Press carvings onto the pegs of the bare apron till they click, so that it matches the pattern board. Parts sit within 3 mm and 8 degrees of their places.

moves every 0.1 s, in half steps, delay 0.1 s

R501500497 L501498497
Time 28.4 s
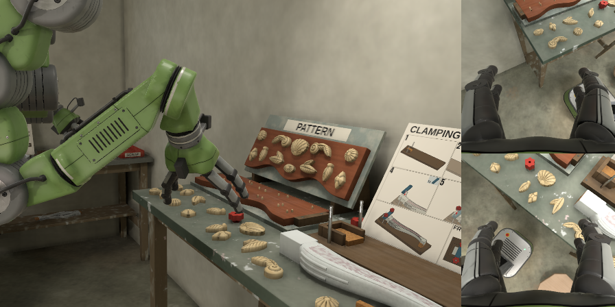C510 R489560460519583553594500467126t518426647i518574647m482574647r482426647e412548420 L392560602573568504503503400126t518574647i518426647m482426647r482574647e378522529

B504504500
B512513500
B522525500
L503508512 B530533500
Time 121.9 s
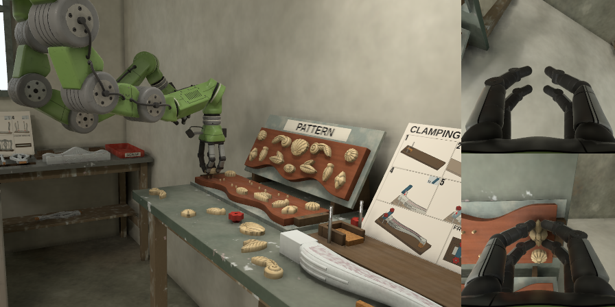C510 R485580615500600500450501586007t519489646i518512646m482513646r482488646e441523552 L454543676545580540422513561019t519517647i518482647m482482647r482517647e378538609

R500516496502498499500
R498514497
R499514498
hold
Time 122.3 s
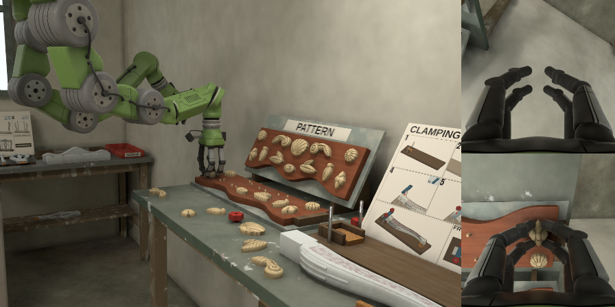C510 R485583615501600500449500586006t519489646i518512646m482513646r482488646e440524552 L454543676545580540422513561019t519517647i518482647m482482647r482517647e378538609

hold
R501502497t499509496i501486494m501487495r501514494
R501500497t500503499i500495499m500495499r500505499
R501496497t500499500i500501500m500501500r500499500
R499490498t500499500i500501500r500499500
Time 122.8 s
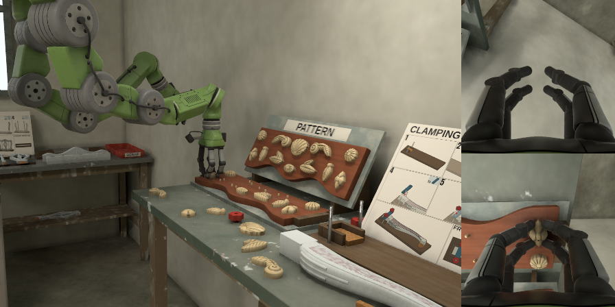C510 R485583615501600500449500586008t519489646i518513646m482513646r482488646e441524552 L454543676545580540422513561019t519517647i518482647m482482647r482517647e378538609

R499478498t500498499i500501499m500501499r500498499
R498468497i500502499m500502499r500498499
R498478497t500494500i500505500m500506500r500495500
Rt499491501i500508501m500509501r500493501
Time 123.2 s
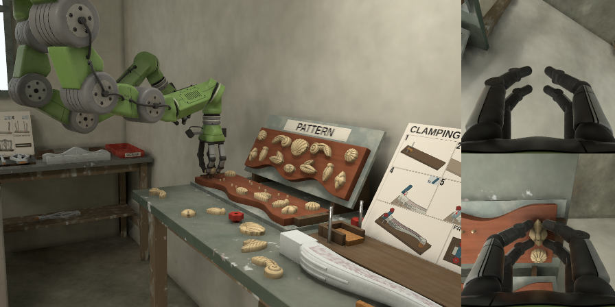C510 R485578615501600500449500586013t519486646i518515646m482515645r482485646e440522552 L454543676545580540422513561019t519517647i518482647m482482647r482517647e378538609

Rt499493501i500506501m500506501
Rm500502500
Rm500500501
hold
hold
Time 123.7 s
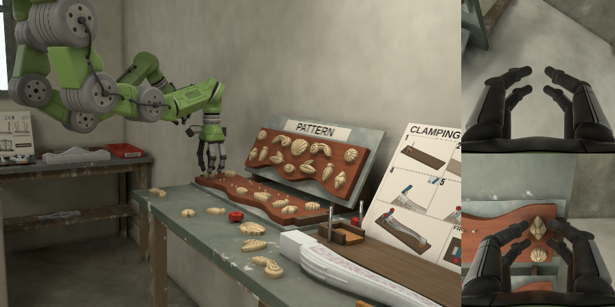C510 R485578615501600500449500586027t518478647i518521647m482522647r482479647e441522552 L454543676545580540422513561019t519517647i518482647m482482647r482517647e378538609

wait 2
R499490498502498499500t500502500i500498500m500497500r500503500
R501482497506496494500t500505500i500495500m500494500r500505500
R501486497514492487500t500505500r500505500
R500492500519488482500t500505500i500495500m500494500r500506500
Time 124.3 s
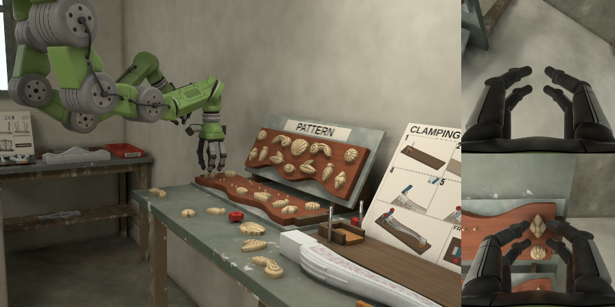C510 R485576615502600502448499585023t518480647i518520647m482520647r482481647e440523551 L454543676545580540422513561019t519517647i518482647m482482647r482517647e378538609

R500494500526482473500t500505500i500495500m500494500r500506500
R502494499529480467500t500505500i500495500m500494500r500506500
R502494499530480464500t500505500i500495500m500494500r500506500
R503496501527480463500t500505500i500495500m500493500r500506500
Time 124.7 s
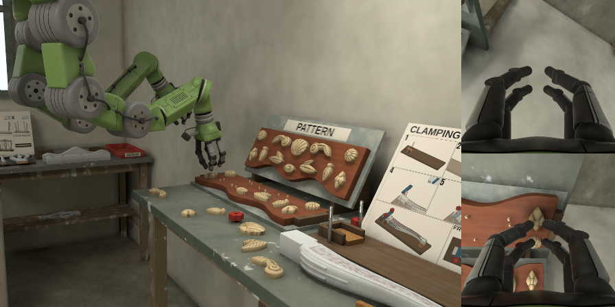C510 R486575616520596521437496578011t518487647i518514647m482513647r482487647e432533541 L454543676545580540422513561019t519517647i518482647m482482647r482517647e378538609

R502502499525482467500t500505500i500495500m500493500r500506500
R500510500519486473500t500505500i500495500m500495499r500505500
R499516498510492482500t500504500i500495500
R499522498t500502499i500497499m500494498r500505498
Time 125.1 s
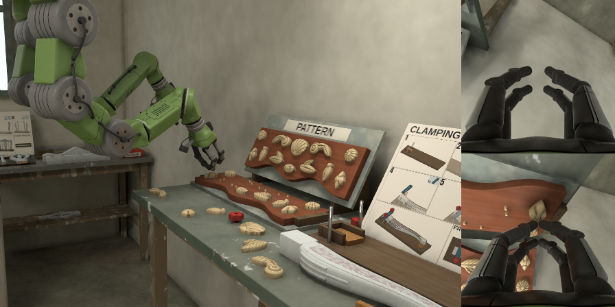C510 R487575617537583541427499568000t518493647i518509647m482507648r482493648e423543529 L454543676545580540422513561019t519517647i518482647m482482647r482517647e378538609

R499524498t500507497i500490496m500488495r500512495
R498530497i500490496
R499534494t500506497i500492497m500490495r500511495
R500538493t501511495i500485493m500483491r500517491
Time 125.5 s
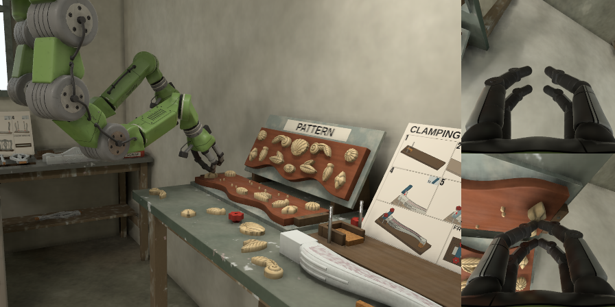C510 R487577618540581544426500567000t518494647i518506646m482506647r482494647e422544527 L453543676545580540422513561019t519517647i518482647m482482647r482517647e378538609

Rt501515493i500481491m500478488r500522488
R500538493i500481491
hold
hold
R500504488t501512494i500484492m500482490r500518490
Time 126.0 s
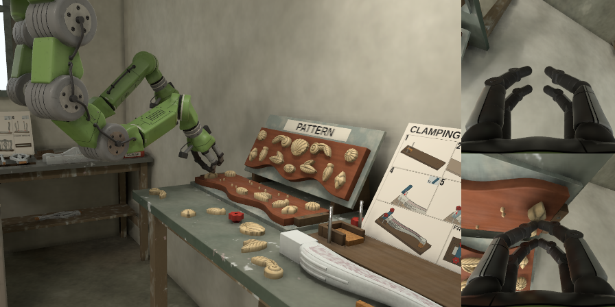C510 R487577618540580544426500567000t518494646i518507645m482505647r482495647e422545527 L453543676545579540422513561019t519517647i518482647m482482647r482517647e379538609

R500472479498502504500t501501497i500496497m500495495r500505495
R503450450509508504500t500487500i500509500m500510499r500490499
R503444417521514504500t500484501i500515501m500516500r500485500
R501464391523526507500i500514502
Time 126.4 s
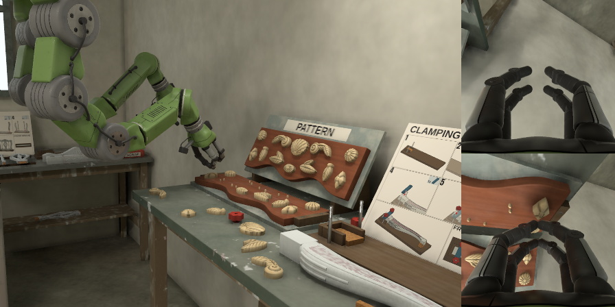C510 R488572613539580545427497569000t519492645i518507645m482507645r482493645e421544524 L454544677545580540422513561019t519517647i518482647m482482647r482517647e379538609

R502480385520538514500r500491501
R504492391505546525500
R508500398492548537500e502484492
R510506402482550545500e525478515
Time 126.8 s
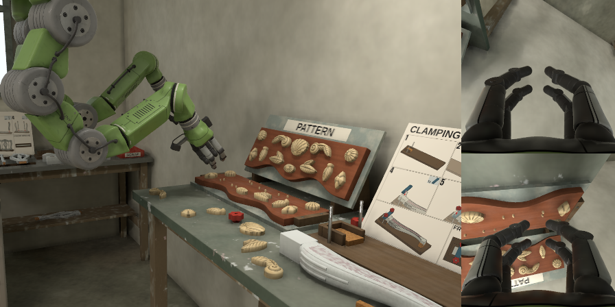C510 R488566590542579544448481583025t518479647i518520646m482521647r482480647e413545510 L453543676545579541422513561019t519517647i518482647m482482647r482517647e378538609

R511510403476552551500
R509516397472554551500
R508520391471554549500
R510524390474548543500
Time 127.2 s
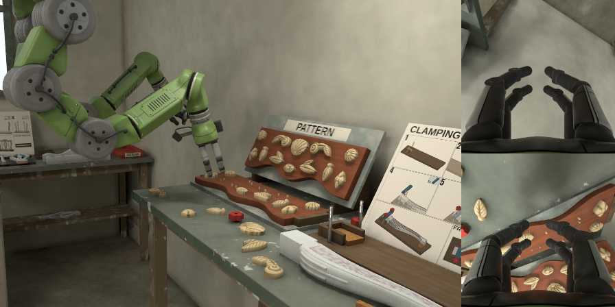C510 R490569568523596518490484598025t518479647i518521646m482521647r482479647e419539513 L454544676545580540422513561019t519517647i518482647m482482647r482517647e378537608

R507532394479538535500
R504546416486522520500
R502554443494508506500
R500548472
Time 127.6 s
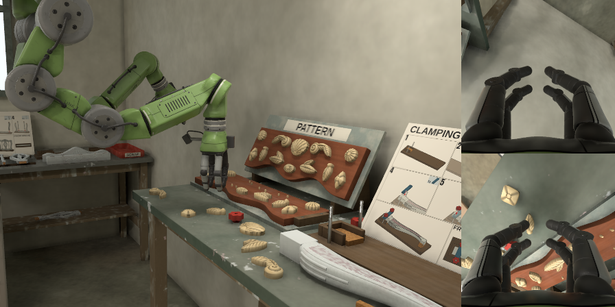C510 R491579545500600500520500598025t518479647i518521646m482521647r482479647e423535512 L454543676545580540422513561019t519517647i518482647m482482647r482517647e378537608

R498534489
R498516497
R499504498
hold
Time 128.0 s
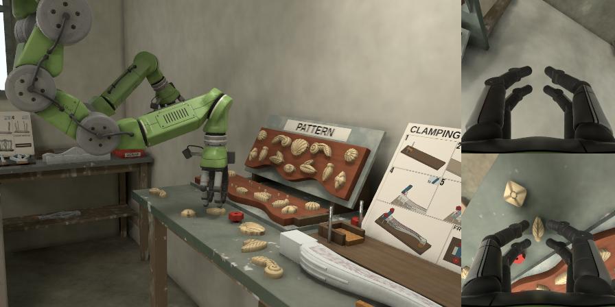C510 R491585542500600500520500598025t518479647i518521647m482521647r482479647e422537511 L454543676545580540422513561019t519517647i518482647m482482647r482517647e378537608

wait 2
R500504500
R500508500500502500500
R500510500500504500500
R500510500500504500500
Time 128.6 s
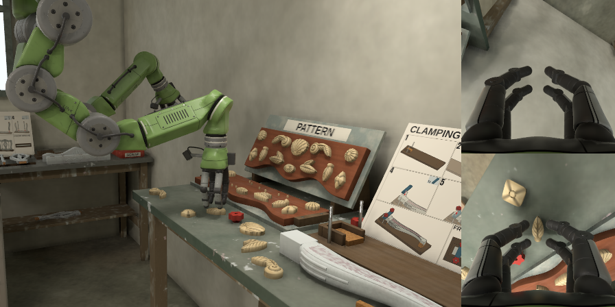C510 R491586542500600500521500598025t518479647i518521647m482521647r482479647e422538511 L454543676545580540422513561019t519517647i518482647m482482647r482517647e378537608

R499510498
R499510498500502500500
R499510498
R499510498
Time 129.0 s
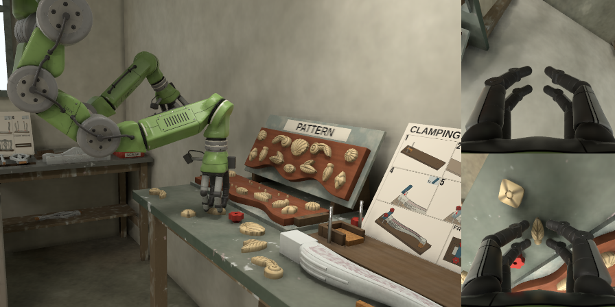C510 R492589542500600500523501597025t518479647i518521647m482521647r482479647e422538511 L454543676545580540422513561019t519517647i518482647m482482647r482517647e378537608

R499510498
R497508499
R497504499
hold
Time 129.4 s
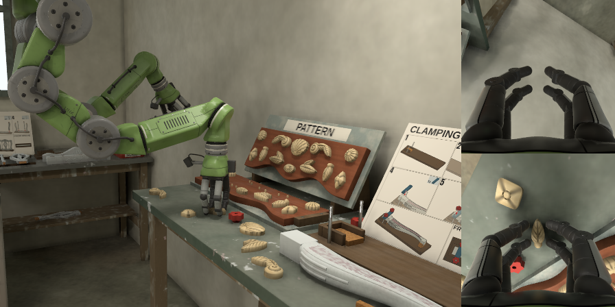C510 R492591542500600500523500597025t518479647i518521646m482521646r482479647e422539511 L454543676545580540422513561019t519517647i518482647m482482647r482517647e378537608

hold
Rt500505500i500495500m500495500r500505500
hold
Rt500505500r500505500
Rt500505500i500495500m500495500r500505500
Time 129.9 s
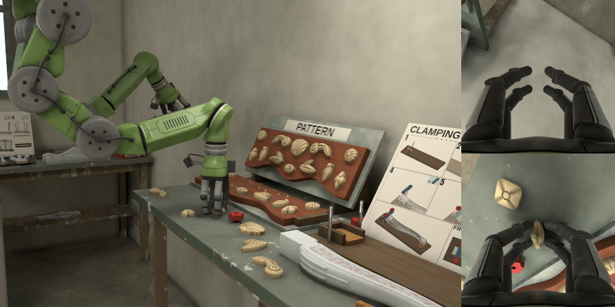C510 R492591542500600500523500597018t518483647i518517646m482517646r482483647e422539511 L454543676545580540422513561019t519517647i518482647m482482647r482517647e378537608

Rt500505500i500495500m500495500r500505500
Rt500505500i500495500m500495500r500505500
R500502500t500505500i500495500m500499500r500501500
Rt500505498i500493497m500493497r500507497
Rt500510495i500486493m500486493r500515493
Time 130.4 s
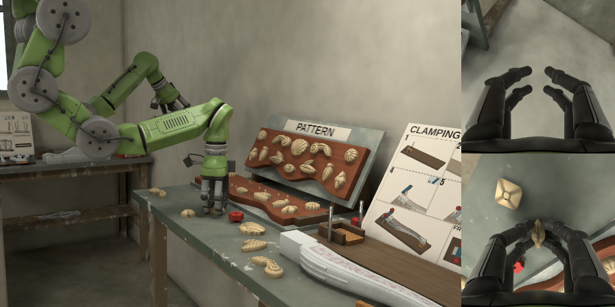C510 R492591542500600500523500597009t519488647i518513647m482514647r482486647e422539511 L454543676545580540422513561019t519517647i518482647m482482647r482517647e378537608

Rt500514493i500480490m500479490r500521490
R500490500i500482491m500481491r500520491
R499468503m500482492
R499442510502496499500t500512494
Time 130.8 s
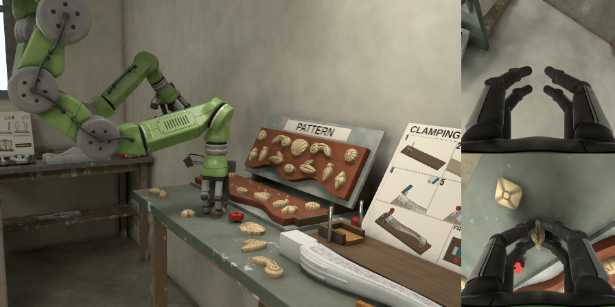C510 R492590542500600500523501597006t519489646i518512646m482513646r482488646e422539511 L454543676545580540422513561019t519517647i518482647m482482647r482517647e378537608

R499424522500488500500
R499430547500478500500
R503450580500466500500
R503472600501458502500
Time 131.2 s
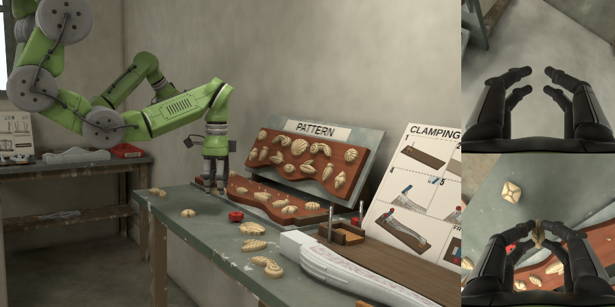C510 R492575550500600500511500599006t519489646i518512646m482513646r482488646e427531516 L454543676545580541422513561019t519517647i518482647m482482647r482517647e378537608

R504484609501454502500
R505492611500452500500
R504496609502452499500e540498565 Le500498500
R502502610502456499500
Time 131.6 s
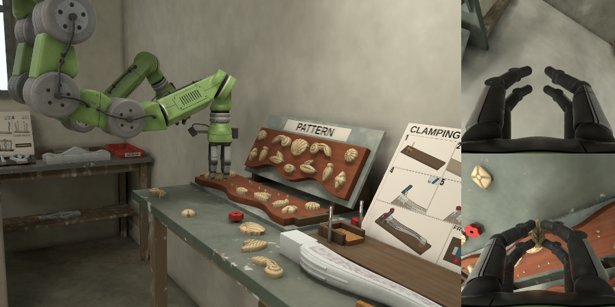C510 R493573571499600499480501598006t519489646i518512646m482513646r482488646e434528526 L454543676545580540422513561019t519517647i518482647m482482647r482517647e378537608

R501506608502460499500
R503506600502470499500
R502508587504482500500
R502510563504492500500
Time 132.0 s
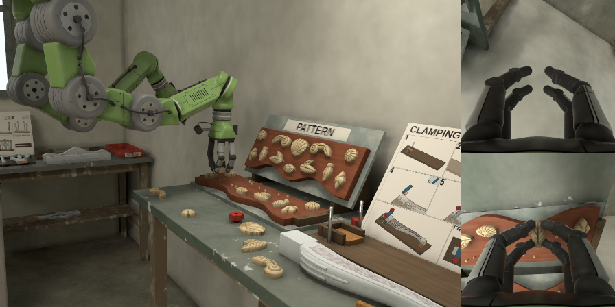C510 R494574595499600498453501588006t519489646i518512646m482513646r482488646e442526541 L454543676545580541422513561019t519517647i518482647m482482647r482517647e378537608

R501514534
R501512513
R498508501
R499502498t499508496i500488495m500488495r500513494
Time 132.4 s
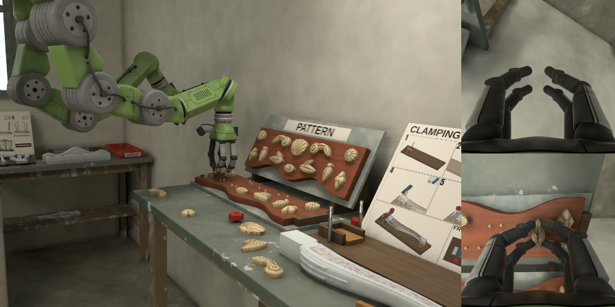C510 R494576605499600499450500586006t519489646i518512646m482513646r482488646e444524547 L454543676545580540422513561019t519517647i518482647m482482647r482517647e378537608

hold
hold
Rr501513495
hold
R498502497 Le498490497
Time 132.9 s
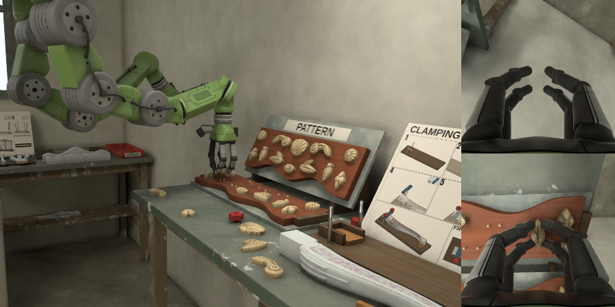C510 R494577605499600500450500587007t518489646i518512646m482513646r482488646e444524547 L454543676545580540422513561019t519517647i518482647m482482647r482517647e378537608

R499506494501498497500
R499512494
R497518495
R499516498
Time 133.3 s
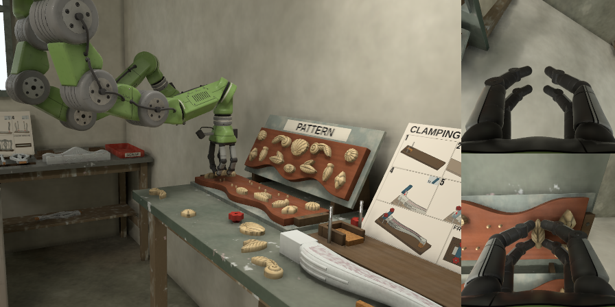C510 R494579605500600500449500586007t518489646i518512646m482513646r482488646e444525546 L454543676545580540422513561019t519517647i518482647m482482647r482517647e377536608

R501516497
R501516497
R499514498
R499516498t500510496i500487495m500486495r500515494
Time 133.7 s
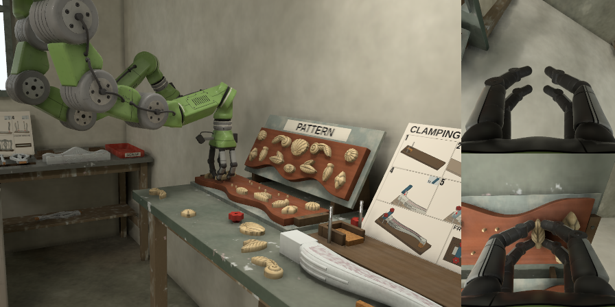C510 R494582605501600500449500586007t518489646i518512646m482513646r482488646e444526546 L454543676545580540422513561019t519517647i518482647m482482647r482517647e377536608

Rt500509497i500488496m500488496r500513495
Rt500509496i500487495m500487495r500514494
Rt499511496i500485494m500485494r500516493
Rt499512495i500483493m500483493r500518492
R501504497t500506498i500491497m500491497r500509497
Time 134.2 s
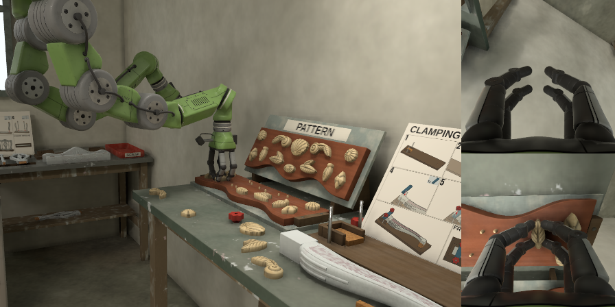C510 R494583605501600500449500586007t519489646i518512646m482513646r482488646e444526546 L454543676545580540422513561019t519517647i518482647m482482647r482517647e377536608

R501502497t500499500i500500501m500499500r500500501
Ri500501500m500501500r500499500
R501502497t500498500i500502500m500502500r500498500
R501498497t500498500i500502500m500502500r500498500
R499494498t500497500i500503500m500503500r500497500
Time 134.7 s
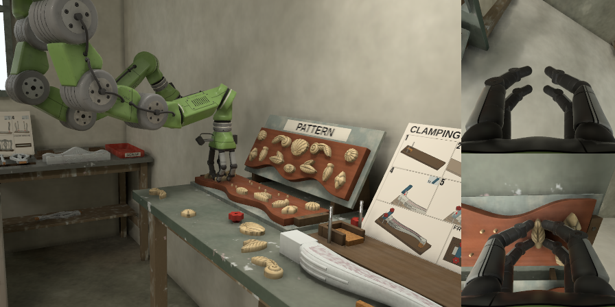C510 R494583605500600500449500586010t519487646i518513646m482515646r482486646e444526546 L454543676545580540422513561019t519517647i518482647m482482647r482517647e377536608

R499484498t500494500i500506500m500506500r500495500
R498472497i500506500m500504500r500495500
R498472497t500496500
R498484497i500502500
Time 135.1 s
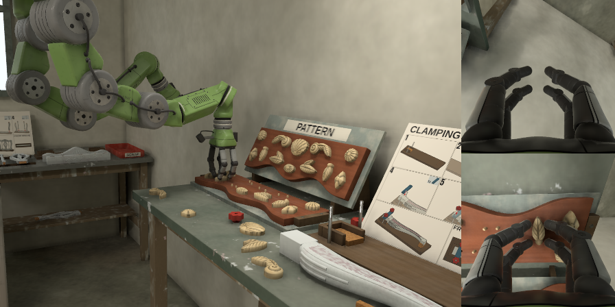C510 R494580605501600500449500586021t519482646i518519646m482519646r482482646e444525546 L454543676545580540422513561019t519517647i518482647m482482647r482517647e377536608

hold
Rm500501500
hold
R499494498t500504500i500496500m500496500r500505500
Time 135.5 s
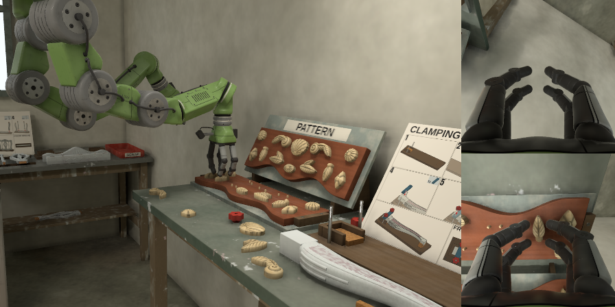C510 R494578604501600500449500586024t519480646i518520646m482520646r482480647e444525546 L454543676545580540422513561019t519517647i518482647m482482647r482517647e377536608

R499488498502498496500
R500486500508494490500t500504500i500496500r500505500
R501490502517488485500t500504500i500495500m500496500r500505500
R501492502524484477500t500504500m500496500r500505500
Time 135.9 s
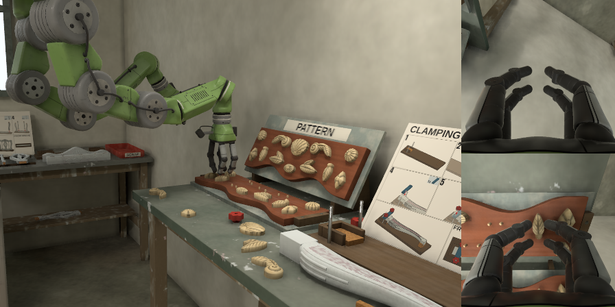C510 R495577605504600503447499585017t519484646i518517646m482517646r482484647e442526545 L454543676545580540422513561019t519517647i518482647m482482647r482517647e377536608

R503494501528482469500t500504500i500495500m500496500r500505500
R501494502529480467500t500504500i500495500m500495500r500505500
R501496502528478465500t500504500i500495500m500496500r500505500
R501500502526480466500t500504500i500495500m500495500r500505500
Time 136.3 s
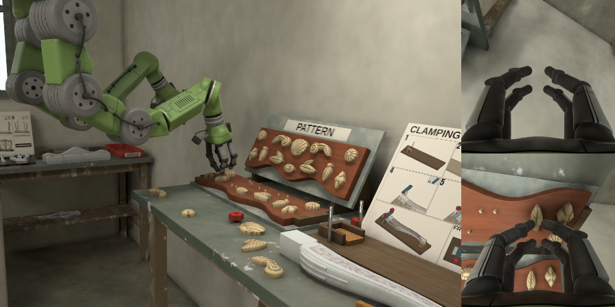C510 R496575606522595524436496576007t519489646i518512646m482512646r482490647e433536535 L454543676545580540422513561019t519517647i518482647m482482647r482517647e377536608

R503506501523486468500t500504500i500495500m500495500r500505500
R502514499515490478500t500504500i500495500m500495500
R499520498507496489500t499500500i500498499m500499499r500502499
R499522498t500505498i500492497m500492497r500509496
